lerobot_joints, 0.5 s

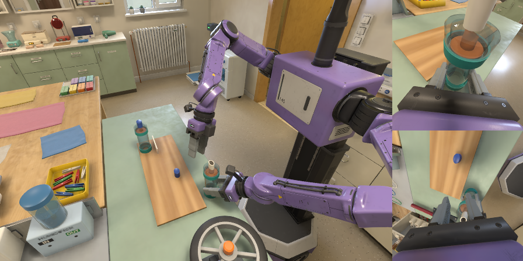R joints 125 7 56 86 102 62 110, 551 44 171, 27 17 -95, -84 -45 -32, 38. L joints 95 59 54 118 -17 13 93, 520 103 41, 57 -66 -48, -76 -65 0, 49. Torso joints 721. Base. Camera 707 544 658, -24 -76 -60, -95 33 -4
{"right_j1.pos": 125.2, "right_j2.pos": 6.9, "right_j3.pos": 56.0, "right_j4.pos": 85.7, "right_j5.pos": 102.2, "right_j6.pos": 62.5, "right_j7.pos": 110.4, "right_grip.pos": 40, "left_j1.pos": 94.6, "left_j2.pos": 58.8, "left_j3.pos": 53.7, "left_j4.pos": 117.9, "left_j5.pos": -17.4, "left_j6.pos": 12.9, "left_j7.pos": 92.9, "left_grip.pos": 53, "t1.pos": 720.8, "forward.pos": 0.0, "left.pos": 0.0, "turn_left.pos": 0.0}

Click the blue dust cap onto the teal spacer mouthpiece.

{"right_j1.pos": 126.0, "right_j2.pos": 13.2, "right_j3.pos": 41.1, "right_j4.pos": 104.8, "right_j5.pos": 57.8, "right_j6.pos": 31.1, "right_j7.pos": 106.9, "right_grip.pos": 40, "left_j1.pos": 94.2, "left_j2.pos": 58.6, "left_j3.pos": 53.9, "left_j4.pos": 117.7, "left_j5.pos": -17.5, "left_j6.pos": 13.1, "left_j7.pos": 92.9, "left_grip.pos": 42, "t1.pos": 720.6, "forward.pos": 0.1, "left.pos": 0.0, "turn_left.pos": 0.0}
